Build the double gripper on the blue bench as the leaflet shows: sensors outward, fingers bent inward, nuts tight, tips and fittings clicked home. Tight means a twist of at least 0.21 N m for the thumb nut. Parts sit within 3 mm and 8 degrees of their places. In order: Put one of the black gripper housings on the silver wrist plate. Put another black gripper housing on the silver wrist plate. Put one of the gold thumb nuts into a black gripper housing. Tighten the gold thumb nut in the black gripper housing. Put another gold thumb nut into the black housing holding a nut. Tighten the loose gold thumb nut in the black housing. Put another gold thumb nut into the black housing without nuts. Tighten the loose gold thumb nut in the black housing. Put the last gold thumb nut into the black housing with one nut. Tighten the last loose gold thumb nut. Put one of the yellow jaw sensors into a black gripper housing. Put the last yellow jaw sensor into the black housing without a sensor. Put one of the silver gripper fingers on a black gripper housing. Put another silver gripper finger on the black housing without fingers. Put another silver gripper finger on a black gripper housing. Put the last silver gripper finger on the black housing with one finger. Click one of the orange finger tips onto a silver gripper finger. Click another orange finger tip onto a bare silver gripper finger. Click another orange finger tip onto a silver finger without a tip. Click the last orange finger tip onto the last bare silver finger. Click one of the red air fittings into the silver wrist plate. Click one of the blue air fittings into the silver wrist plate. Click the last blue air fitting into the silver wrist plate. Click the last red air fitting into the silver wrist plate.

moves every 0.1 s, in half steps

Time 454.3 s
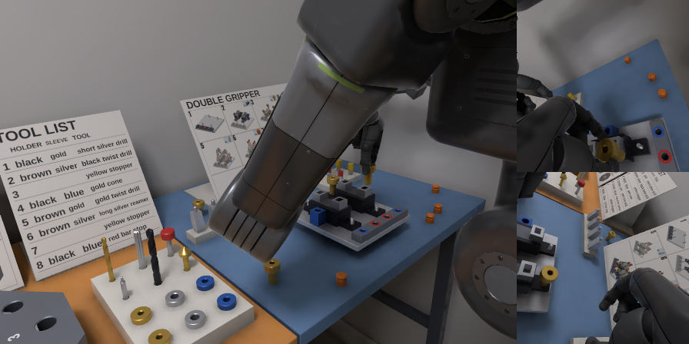C521 R548569479500600500403500477021t515522624i515573625m506544574r490540566l478539560e630533441 L553567429499600499450499413011t516471625i516434626m507455563r490458556l478458551e498555356

R497496497 L533556509
L508548501
L502532496
L497514497
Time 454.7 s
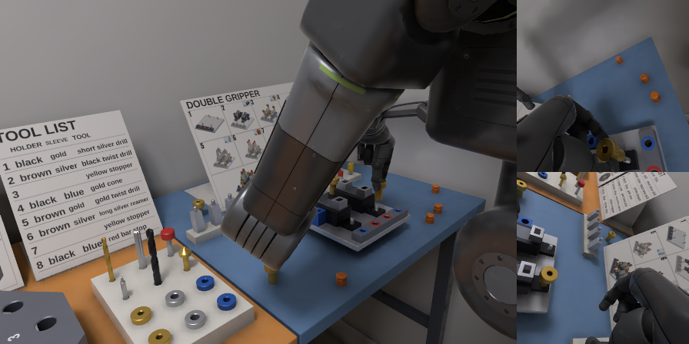C521 R548569479500600500403500477021t515522624i515573625m506544574r490540566l478539560e630533441 L560578431500600499449499414011t516471625i516434626m507455563r490458556l478458551e501557354

hold
L499498498
hold
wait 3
L497498497
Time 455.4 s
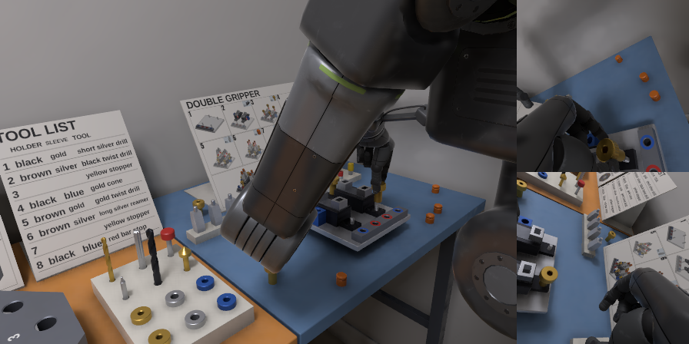C521 R548569479500600500403500477021t515522624i515573625m506544574r490540566l478539560e630533441 L560579431500600500449500414011t516471625i516434626m507455563r490458556l478458551e501557354

hold
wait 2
L499498496
L498502494504500502500
L496506493
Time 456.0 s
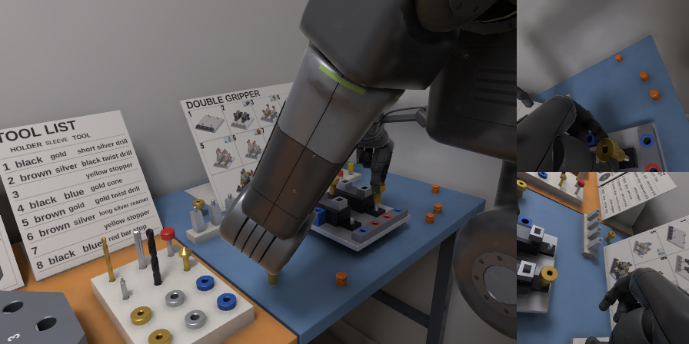C521 R548569479500600500403500477021t515522624i515573625m506544574r490540566l478539560e630533441 L559579431499600501449501414011t516471625i516434626m507455563r490458556l478458551e501558353

L498510494
L499508496
L500508497t503483495r500499500
L500508497
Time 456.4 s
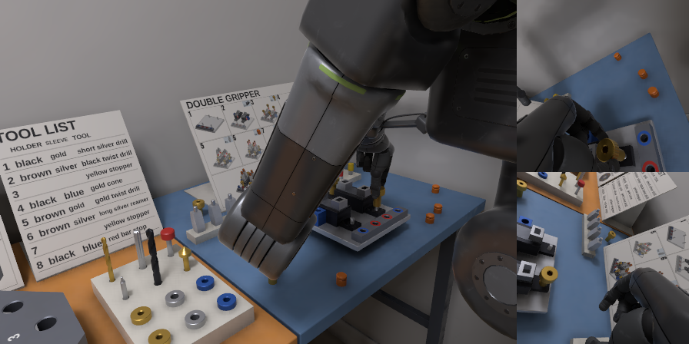C521 R548569479500600500403500477021t515522624i515573625m506544574r490540566l478539560e630533441 L559581431499600501449501414011t517471625i516434626m507455563r490458556l478458551e501558352

L499510498
L499506498
L500502497
L500498497
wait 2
